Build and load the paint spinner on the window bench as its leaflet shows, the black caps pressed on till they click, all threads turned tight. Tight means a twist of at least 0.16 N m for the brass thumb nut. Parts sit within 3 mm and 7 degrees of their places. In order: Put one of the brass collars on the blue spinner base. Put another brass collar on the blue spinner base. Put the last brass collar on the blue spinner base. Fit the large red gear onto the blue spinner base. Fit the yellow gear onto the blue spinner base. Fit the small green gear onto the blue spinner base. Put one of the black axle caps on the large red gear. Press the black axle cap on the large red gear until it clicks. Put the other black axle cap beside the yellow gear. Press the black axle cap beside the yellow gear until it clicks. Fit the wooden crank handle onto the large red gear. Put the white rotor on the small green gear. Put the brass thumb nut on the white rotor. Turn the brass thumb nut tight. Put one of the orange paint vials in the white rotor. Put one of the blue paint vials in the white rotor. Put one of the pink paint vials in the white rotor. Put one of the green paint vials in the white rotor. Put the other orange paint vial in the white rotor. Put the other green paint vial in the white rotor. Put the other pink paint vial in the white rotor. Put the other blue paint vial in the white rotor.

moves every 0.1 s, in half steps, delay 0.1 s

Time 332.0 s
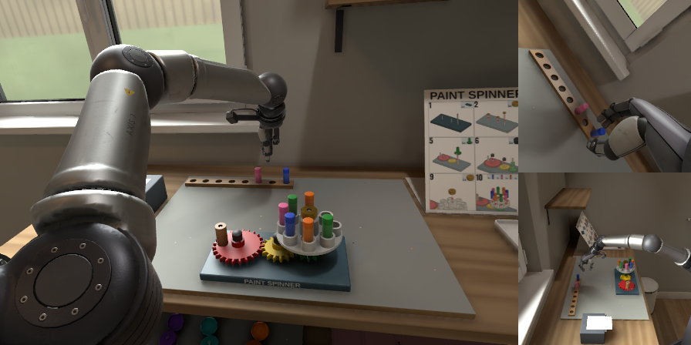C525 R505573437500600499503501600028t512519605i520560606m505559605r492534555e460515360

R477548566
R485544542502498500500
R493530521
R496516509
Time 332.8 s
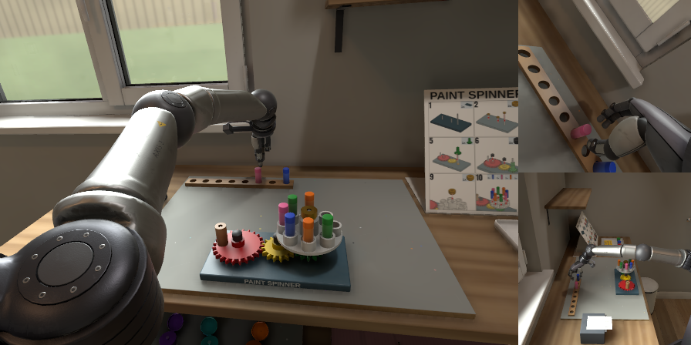C525 R500584453500600500500500600028t512519605i520560606m505559605r492534555e466529366

hold
hold
R499496496
hold
R499496496
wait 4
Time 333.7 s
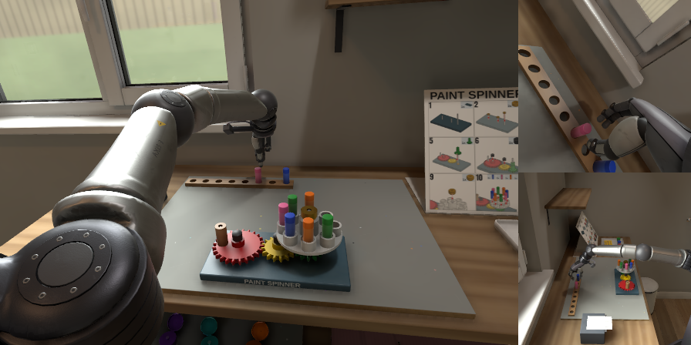C525 R500584453500600500500500600028t512519605i520560606m505559605r492534555e466529366

hold
R494512500
R487526503
R484536504500498498500
R486536505t500502500i500499500
R491528502i500498500m500499500
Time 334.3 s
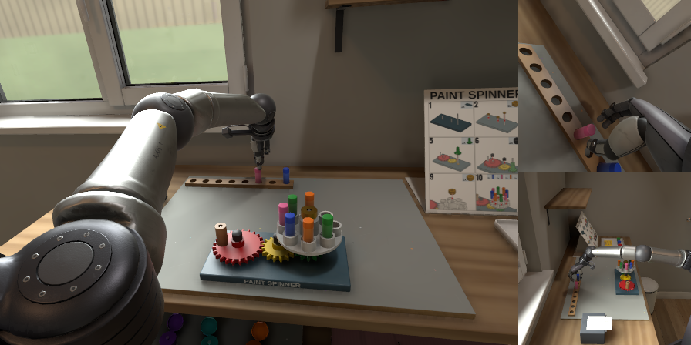C525 R499587454500600500500500600028t512519605i520560606m505559605r492534555e466531366

R496518499500500500500
R499508498
hold
hold
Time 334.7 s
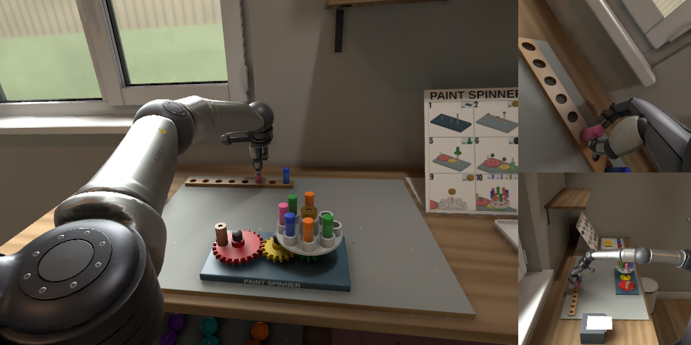C525 R498591454500600500499500600025t513520605i520558606m505559605r492534555e466533367

Rt500504500i500495500m500496500
Rt500505500i500494500m500495500
Rt500505500i500494500m500495500
Rt500505500i500494500m500495500
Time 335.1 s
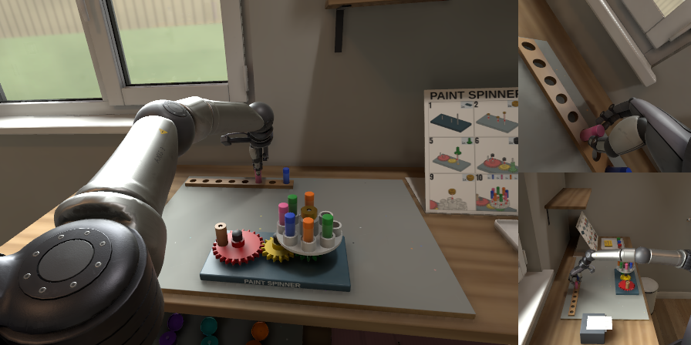C525 R498591454500600500499500600018t513524605i520553606m505555605r492534555e466533367

Rt500505500i500494500m500495500
Rt500500499i500499500m500495500
Rt500502499i499498499m500499500
Rt501507498i499495498m500499499r500500499
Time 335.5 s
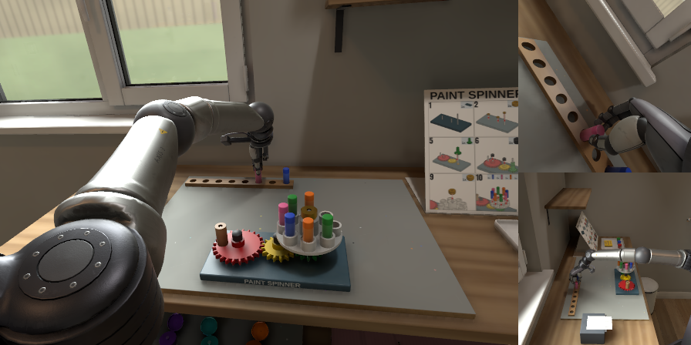C525 R498591454500600500499500600013t512525605i521550606m505550606r492534555e466533367

Rr500500498
Ri499496499
Ri499496499r500500497
Rm500498499
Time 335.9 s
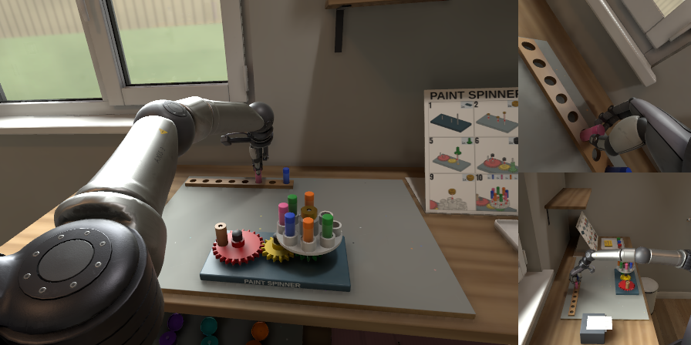C525 R498591454500600500499500600012t513526605i520550606m505551605r492534554e466533367

hold
hold
R499476498
R501454494r500501499
R512432476500498500500
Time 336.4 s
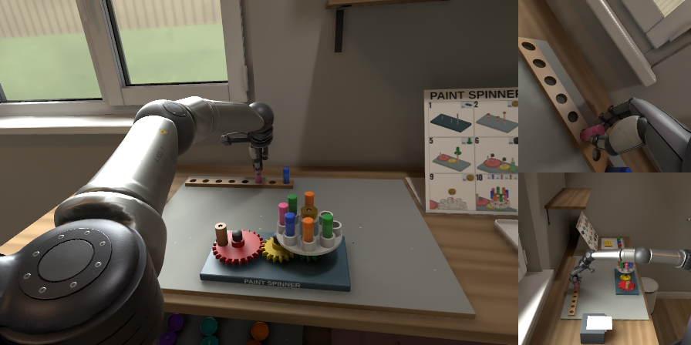C525 R498591454500600500499500600012t513526605i520550606m505551605r492534552e466533367

R526422453
R541422426500496500500e491410471
R553428406500494500500
R560438391500492500500t500507498r500500499
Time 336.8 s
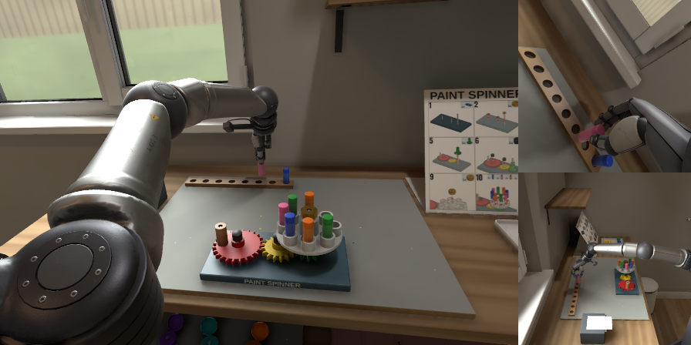C525 R502580449500600500498500600012t513526605i520550606m505551605r492535551e464524364

R565446382500490500500i499495498
R566454378500488500500
R564460376500488500500t501507499m500497499
R564466376500486500500
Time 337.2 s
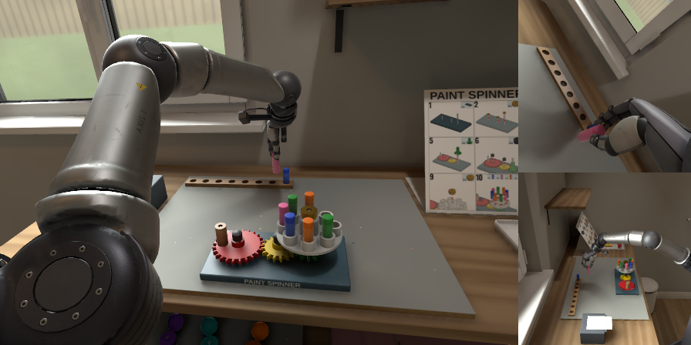C525 R512571432500600501494499600012t512526604i520550606m505551605r492535550e465509357

R565470374498486500500
R563474372498484500500
R561476371498484500500
R557478370500482500500
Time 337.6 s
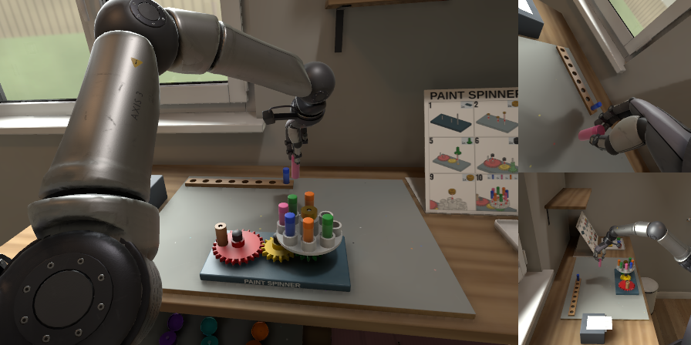C525 R522566412501600501486499599012t512526605i520550605m505551605r492535550e469499350

R556482370500482502500e550460451
R550488368500480502500e550462449
R543492369498480500500e548468450
R529500375498480500500t502508498i499496499
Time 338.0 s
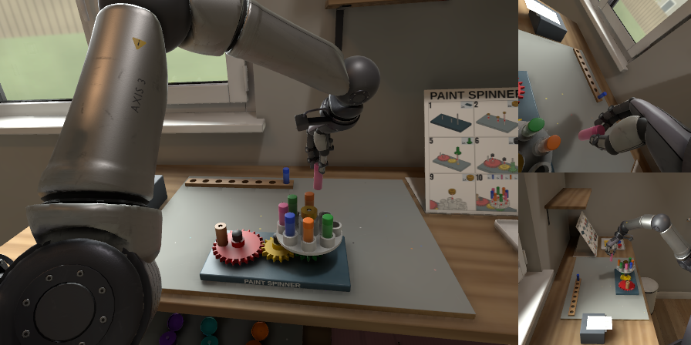C525 R531563391500600501477499597012t512526605i520550605m505551605r492535550e476492343

R513506390498482500500
R496514417500486500500
R486518443
R485516469
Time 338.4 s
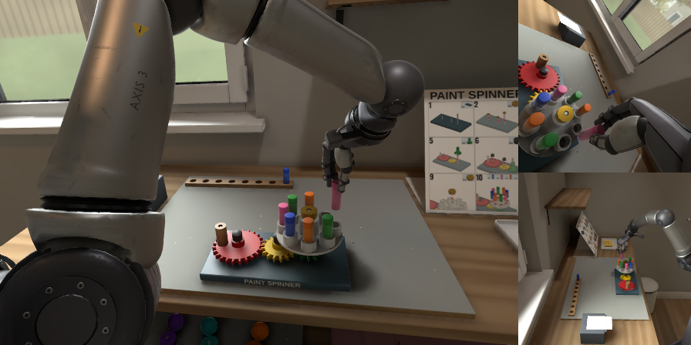C525 R535564373501600501467500594012t512526605i520550606m505551605r492535550e480488336

hold
hold
hold
hold
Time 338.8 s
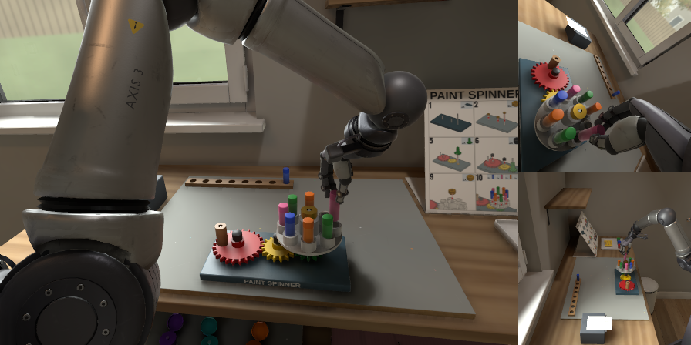C525 R533566370500600501465499594012t512526605i520550606m505551605r492535550e480488335

hold
hold
hold
R498500501
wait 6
R499502498498500501500
R499508496496500501500
R501510496
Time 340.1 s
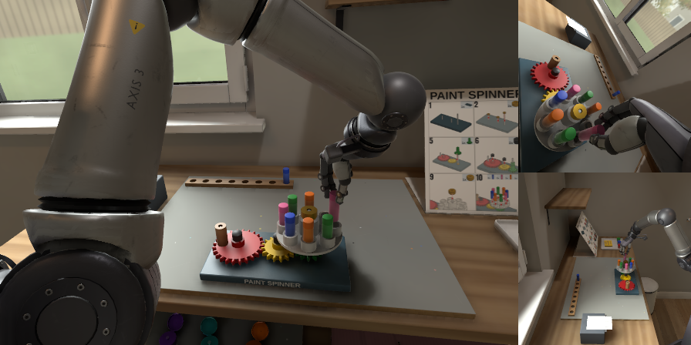C525 R533567370500600500465500594012t512526605i520550606m505551605r492535550e480488335

R500510498
R498510500
R498512500
R498514500
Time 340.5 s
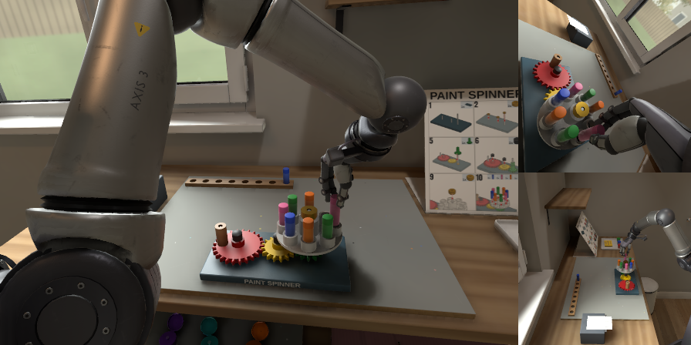C525 R533568370500600499465501594012t512526605i520550606m505551605r492535550e481489336

R499518498
R499520498
R496520499
hold
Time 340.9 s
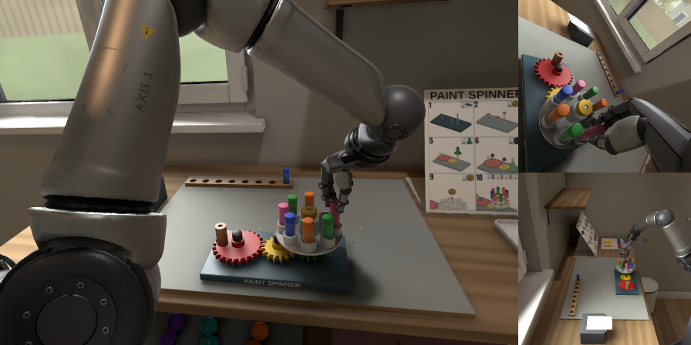C525 R533571369500600499465501594012t512526605i520550606m505551605r492535550e482489337

R498506500
hold
hold
hold
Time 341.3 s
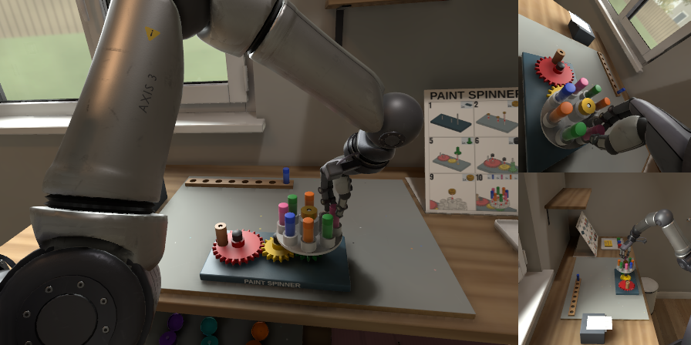C525 R533573369500600499465501594012t512526605i520550606m505551605r492535550e483490337

hold
Rt501504499i500498500m500499500
Rt500499500i500499500m500499500
Rt500498500i500501500m500501500
Rt500497500i500503500m500503500
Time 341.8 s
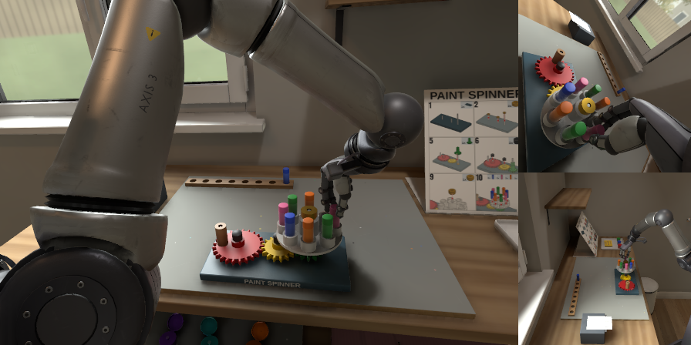C525 R533573369500600499465501594013t512525605i521551606m505551606r492535550e483490337

Rt500497500i500505500m500505500
Rt500495500i500508500m500507500r500500501
Ri499505500m500504500r500499503
Rt500498499i499503499r500499504
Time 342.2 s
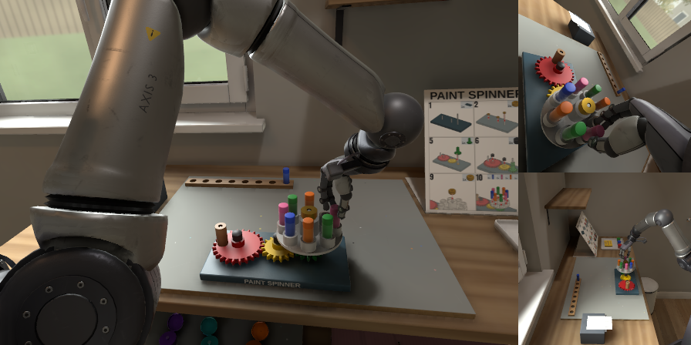C525 R533573369500600499465501594023t512521605i521557606m505557605r492535550e483490337

Rr500499504
hold
hold
Rr500500501
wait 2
R497480505500502500500t500499500i500501500m500502500
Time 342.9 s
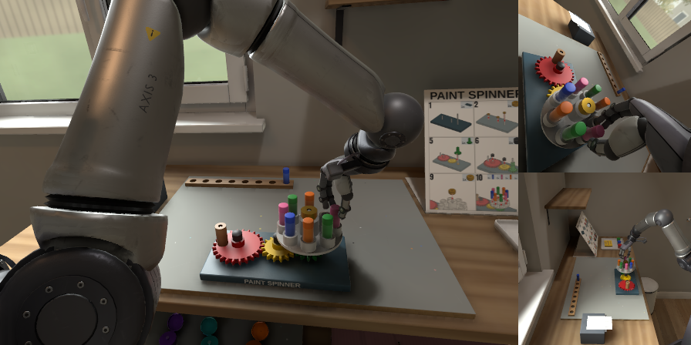C525 R533573369500600499465501594026t512520604i520558605m505558605r492533555e483490337

R494462517500506500500
R487458550500516500500
R481468584500528498500e457506522
R477484616500536498500e454520536
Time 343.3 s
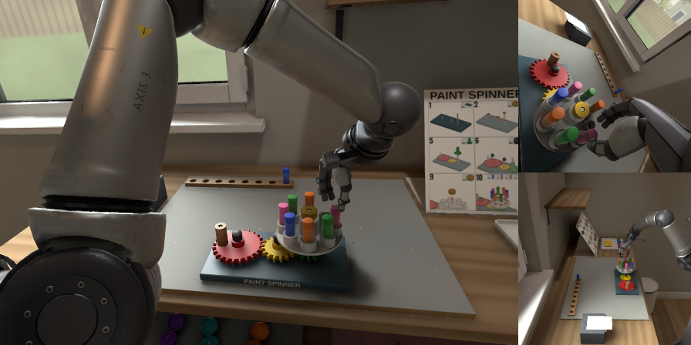C525 R533569372500600499468501595028t512519604i520559605m505559605r492534555e480489337

R474498636502542499500e453530546
R472506644502542500500
R471510647502540500500
R469516647502536500500
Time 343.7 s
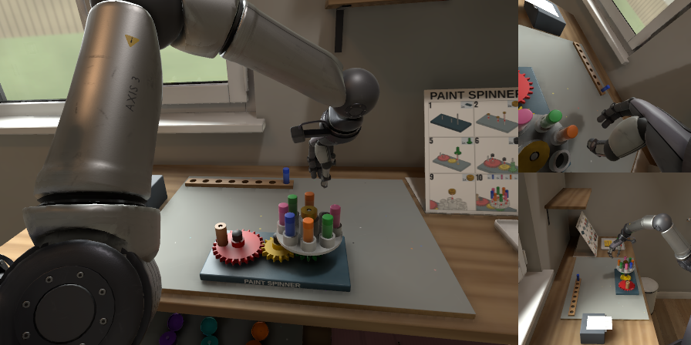C525 R530568391500600499488501599028t512519604i520559605m505560605r492534555e472493344

R469520647502534499500
R469524647502532499500
R469528647502530499500
R472532645502526499500
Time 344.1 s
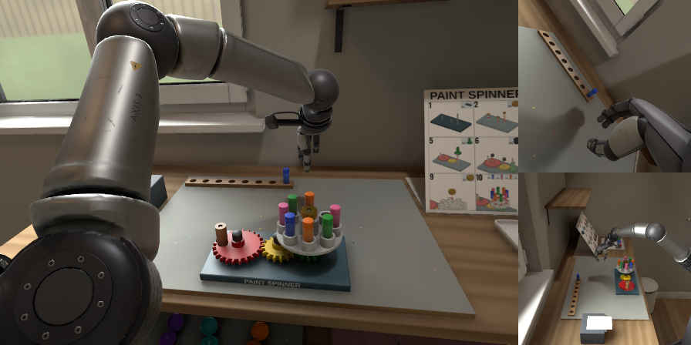C525 R526570415500600499508501600028t512519604i520559605m505560605r492534555e467503354

R473536642502522499500
R476540628502518499500
R478544610502514499500
R483546582502510500500
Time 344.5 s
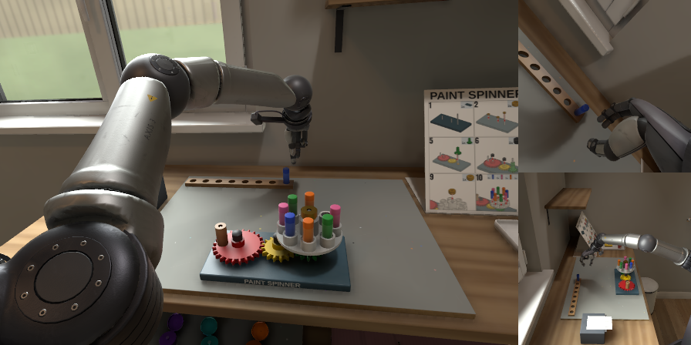C525 R522576437500600499521501598028t512519604i520559605m505560605r492534555e468519362

R488544555
R495532530502504500500
hold
hold
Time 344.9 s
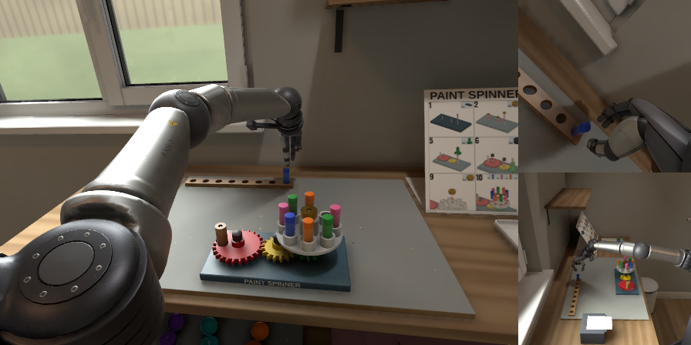C525 R520583449500600499525501597028t512519604i520559605m505560605r492534555e472530366

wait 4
R499496498
hold
R499496496
hold
hold
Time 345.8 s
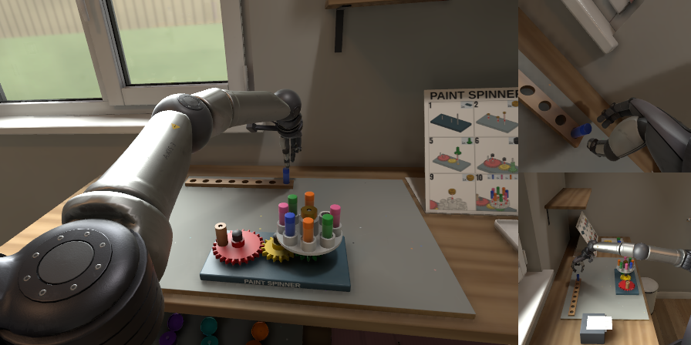C525 R520584449500600500525500597028t512519604i520559605m505560605r492534555e473531366

R499496498
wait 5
R495514503
R490528508
R487538509
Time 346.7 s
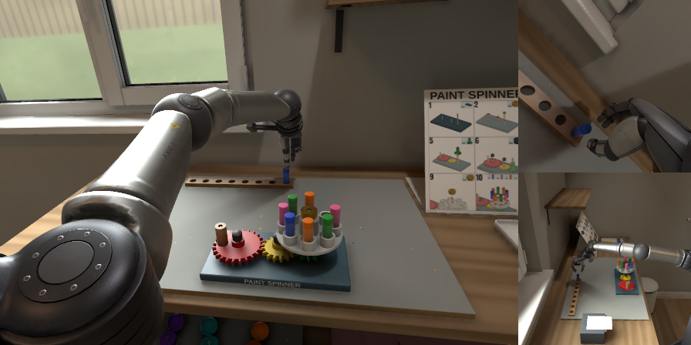C525 R520584449500600500525500597028t512519604i520559605m505560605r492534555e473531366

R490536508t500501500m500499500
R493526502t501505500i500498500m500497499r500500499
R496516499t501500500i500501500m500499500r499500500
R499508498t500504500i500498500m500498500r500500499
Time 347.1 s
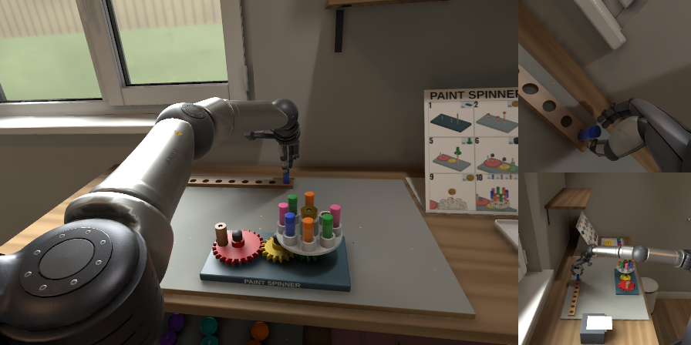C525 R518590451500600500525500597026t512520604i520559605m505559605r492534555e473535367

Rt500499500i500499500m500501500r500500501
Ri500499500
R499498498t500503500i500497500m500496500
Ri500496500
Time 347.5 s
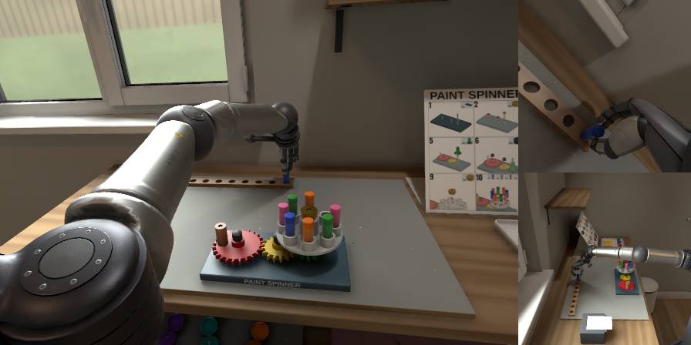C525 R518591451500600500525500597024t513522604i520558605m505558605r492533555e473536367

Rt500504500i500496500m500495500
Rt500504500i500496500m500495500
Ri500496500m500495500
Rt500503500i500495500m500495500
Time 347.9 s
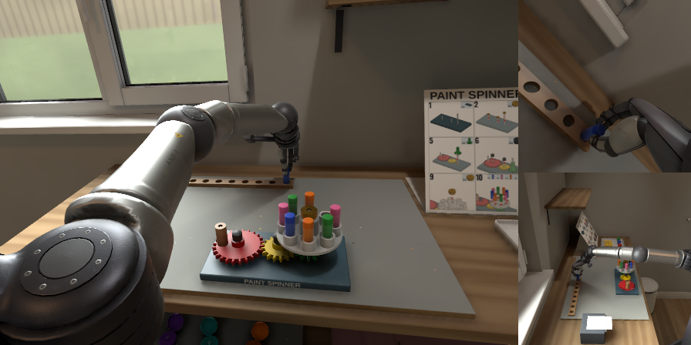C525 R518591451500600500525500597015t513525604i520554605m505553605r492534556e473536367

Rt500501500i500499500m500499500
Rt500506498i500499499m500498498r500500498
hold
Rt500508498i500497499m500497499r500500497
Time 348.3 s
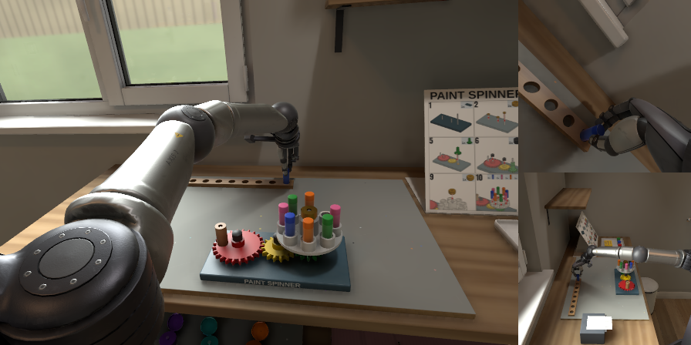C525 R518591451500600500525500597013t513525605i520552605m505551606r492534556e473535367

Rm500496499
Rt501506499r500500498
Rr500500498
Rr500500498
